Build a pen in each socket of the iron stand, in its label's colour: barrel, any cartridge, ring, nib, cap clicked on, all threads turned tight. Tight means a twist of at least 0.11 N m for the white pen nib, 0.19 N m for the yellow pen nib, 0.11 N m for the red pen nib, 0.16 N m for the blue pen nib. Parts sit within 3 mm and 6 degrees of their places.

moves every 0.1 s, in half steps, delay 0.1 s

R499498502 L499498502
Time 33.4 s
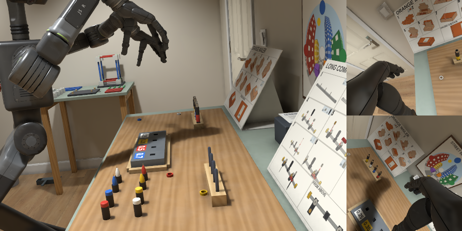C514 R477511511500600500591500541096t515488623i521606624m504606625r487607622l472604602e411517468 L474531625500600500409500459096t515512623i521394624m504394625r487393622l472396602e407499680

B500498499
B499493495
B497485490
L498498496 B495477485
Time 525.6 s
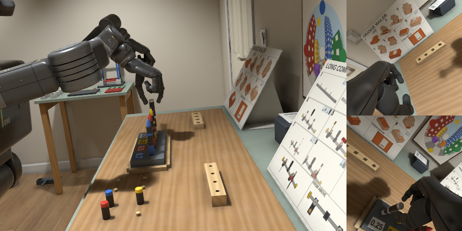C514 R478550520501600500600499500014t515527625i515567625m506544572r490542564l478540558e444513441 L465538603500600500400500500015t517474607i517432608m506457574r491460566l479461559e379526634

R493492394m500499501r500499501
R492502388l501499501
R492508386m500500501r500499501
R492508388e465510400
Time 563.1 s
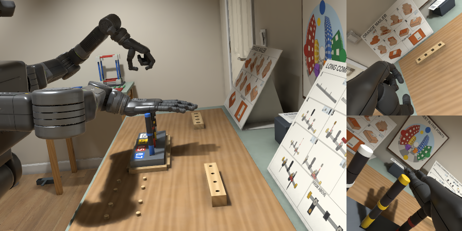C514 R488570494547588500588453500029t555604574i527643597m505653602r482645598l460623585e440533414 L465537603500600500400500500015t517474607i517432608m506457574r491460566l479461559e379527634

R498536499
R500540497
hold
R501540496
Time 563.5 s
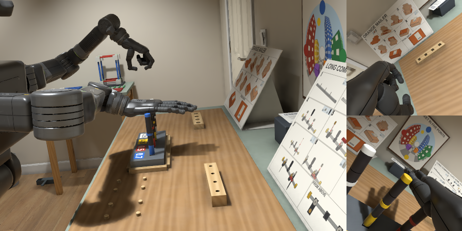C514 R488571494546589500589454500029t555604574i527643597m505653602r482645598l460623585e440534415 L464537603501600500400501500015t517474607i517432608m506457574r491460566l479461559e379527634

hold
hold
R501504496e500496500
R500472500e502478504
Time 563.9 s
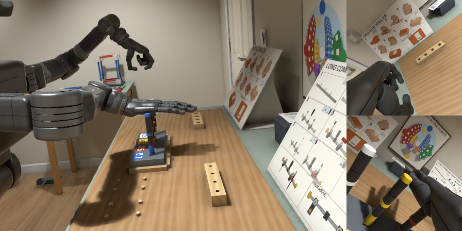C514 R488571494545589500589455500029t555604574i527643597m505653602r482645598l460623585e440534415 L464538603500600500400500500015t517474607i517432608m506457574r491460566l479461559e379527634

R504450521e508472525
R501444550e517474549
R498470570e521488570
R498502576e518504576
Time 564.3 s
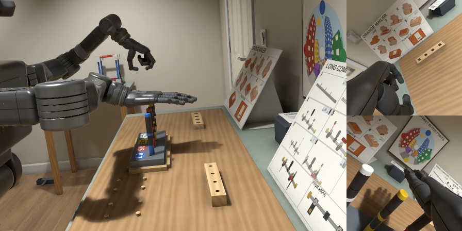C514 R488564499546589500589454500029t555604574i527643597m505653602r482645598l460623585e442529419 L465538603500600500400500500015t517474607i517432608m506457574r491460566l479461559e379527634

R498528550
R498542519
R498538499
R498528496
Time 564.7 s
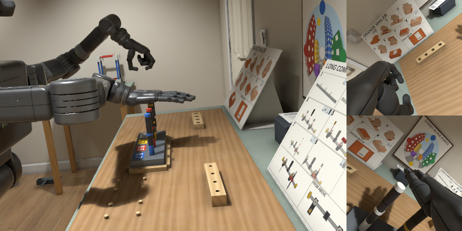C514 R488568510547588500588453500029t555604574i527643597m505653602r482645598l461623585e444531430 L465538603500600500400500500015t517474607i517432608m506457574r491460566l479461559e379527634

R498522499
R498528499
R500536497
R501540496
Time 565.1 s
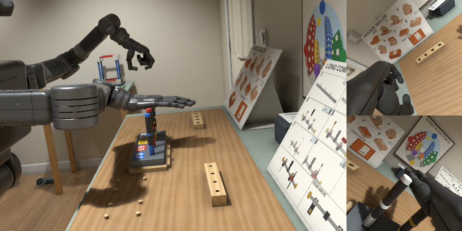C514 R488570510547588500588453500029t555604574i527643597m505653602r482645598l461623585e444534430 L464537603500600500400500500015t517474607i517432608m506457574r491460566l479461559e379526634

R499540494
R501540496
hold
hold
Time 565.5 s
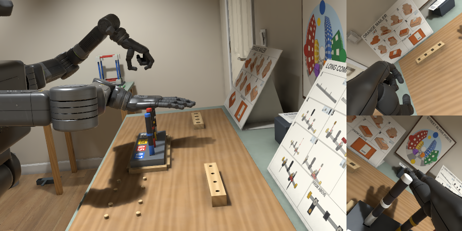C514 R488571510545589500589455500029t555604574i527643597m505653602r482645598l461623585e444534430 L464537603501600500400501500015t517474607i517432608m506457574r491460566l479461559e379526634

hold
R501504496e502494501
R500472500e502476504
R504450521e504470524
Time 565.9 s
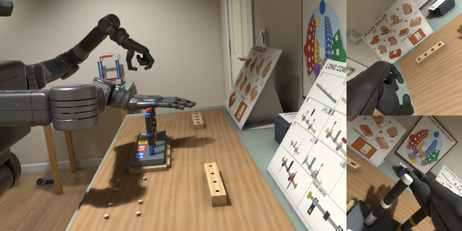C514 R487571510544590500590456500029t555604574i527643597m505653602r482645598l461623585e444533430 L464538603500600500400500500015t517474607i517432608m506457574r491460566l479461559e379527634

R501444547e505472548
R496472569e506488569
R497500574e503504579
R500528548e501518552
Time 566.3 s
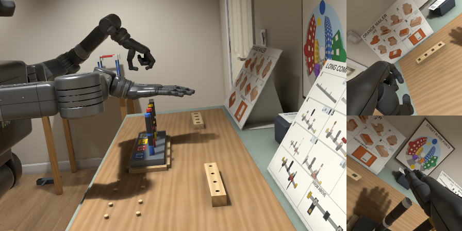C514 R488563518546589500589454500029t555604574i527643597m505653602r482645598l461623585e445529439 L465537603500600500400500500015t517474607i517432608m506457574r491460566l479461559e379527634

R501542518e500524523
R500540497
R498526496
R497522497
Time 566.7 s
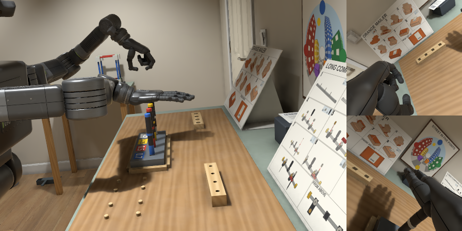C514 R488570525547588500588453500029t555604574i527643597m505653602r482645598l461623585e445532445 L465538603500600500400500500015t517474607i517432608m506457574r491460566l479461559e379527634

R497528500
R498534499
R500540497
hold
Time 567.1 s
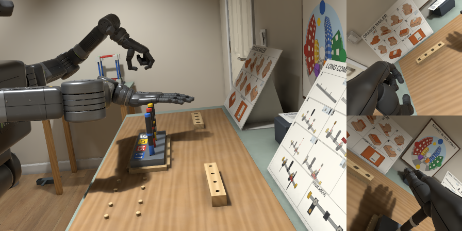C514 R488571525547589500589453500029t555604574i527643597m505653602r482645598l461623585e445534446 L464537603501600500400501500015t517474607i517432608m506457574r491460566l479461559e379527634

R502540494
R504540495
hold
hold
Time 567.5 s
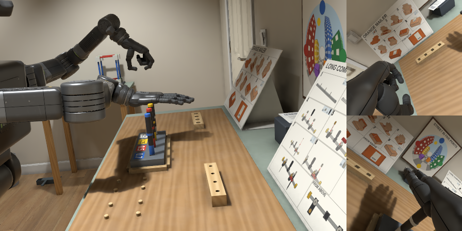C514 R488571525545589500589455500029t555604574i527643597m505653602r482645598l461623585e445534446 L464537603500600500400500500015t517474607i517432608m506457574r491460566l479461559e379527634

hold
R502500494
R503460493e501472496
R504420488e500452490
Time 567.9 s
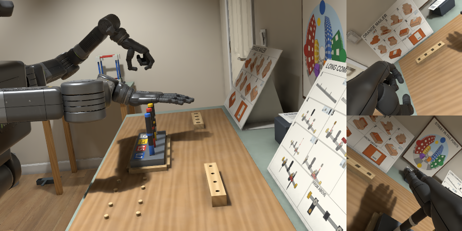C514 R487570525544590499590456500029t555604574i527643597m505653602r482645598l461623585e445534446 L464538603500600500400500500015t517474607i517432608m506457574r491460566l479461559e379527634

R499396476e499442479
R494414444e496454451
R493442413
R497470392
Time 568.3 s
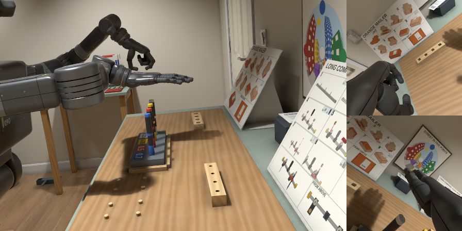C514 R488553518547588500588453500029t555604574i527643597m505653602r482645598l461623585e445524440 L464537603500600500400500500015t517474607i517432608m506457574r491460566l479461559e379527634

R497486385e480496391
R496492387e471496392
R493494387e463500393
R493494387e454504394
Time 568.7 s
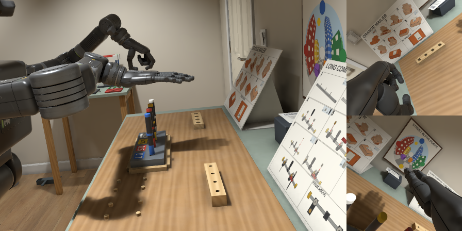C514 R488550495547588500588453500029t555604574i527643597m505653602r482645598l461623585e441523418 L465537603500600500400500500015t517474607i517432608m506457574r491460566l479461559e379527634

R495498385e446506395
R496496387e437506396
R496496387e430506402
R496496387e423510410
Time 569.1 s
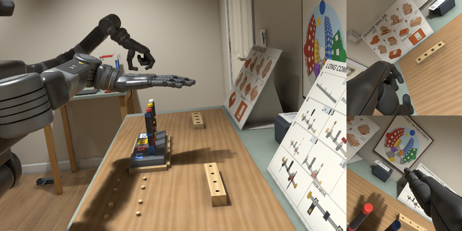C514 R487549472547588500588453500029t555604574i527643597m505653602r482645598l461623585e431524396 L464538603500600500400500500015t517474607i517432608m506457574r491460566l479461559e379526635

R495494388e415508414
R495496388e409506422
R495494391
R495496407
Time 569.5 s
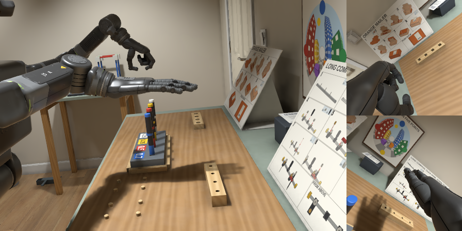C514 R487549449547588500588453500029t555604574i527643597m505653602r482645598l461623585e414525378 L465537603500600500400500500015t517474607i517432608m506457574r491460566l479461559e379527635

R496498425
R498500458
hold
R500498500
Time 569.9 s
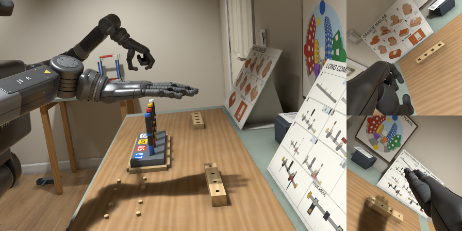C514 R487548436547588500588453500029t555604574i527643597m505653602r482645598l461623585e400527369 L464537603500600500400500500015t517474607i517432608m506457574r491460566l479461559e379526635

hold
hold
hold
hold
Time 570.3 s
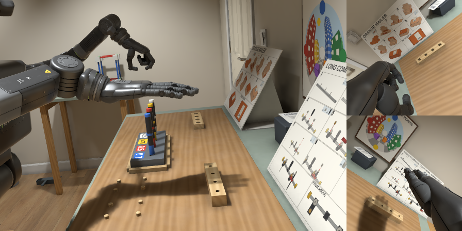C514 R487548437547588500588453500029t555604574i527643597m505653602r482645598l461623585e400526369 L464538603500600500400500500015t517474607i517432608m506457574r491460566l479461559e379526635

hold
hold
hold
hold
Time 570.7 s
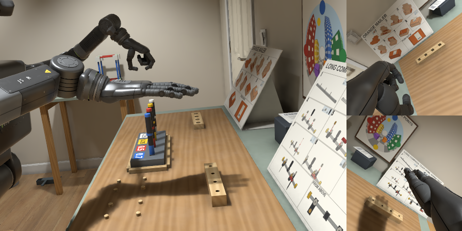C514 R487548437547588500588453500029t555604574i527643597m505653602r482645598l461623585e400526369 L464538603500600500400500500015t517474607i517432608m506457574r491460566l479461559e379526635

hold
hold
hold
hold
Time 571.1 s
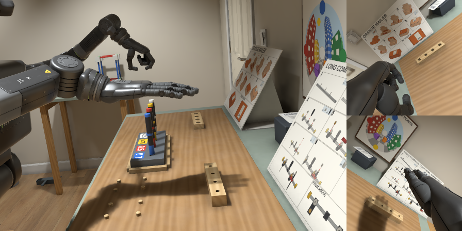C514 R487548437547588500588453500029t555604574i527643597m505653602r482645598l461623585e400526369 L464538603500600500400500500015t517474607i517432608m506457574r491460566l479461559e379526635

done
